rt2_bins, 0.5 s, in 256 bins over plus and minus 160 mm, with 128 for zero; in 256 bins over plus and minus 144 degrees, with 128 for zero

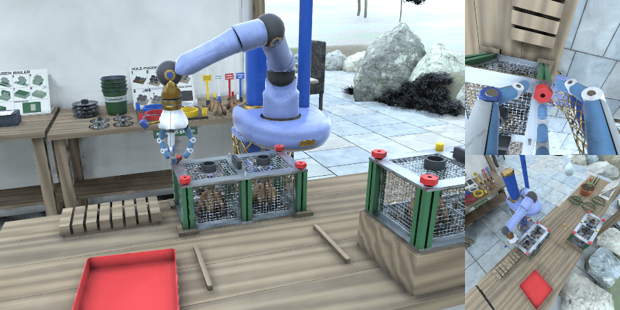R 323 -450 169, 0 1 -100, -95 31 0, 48, tips 0 -32 147, 28 16 147, -27 15 147. Base. Camera 1537 -595 584, -91 24 -33, 27 96 -3

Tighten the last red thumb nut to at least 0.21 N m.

0 128 128 128 128 128 180 170 128 128 128 128 128 128 128 128 128 128 128 128
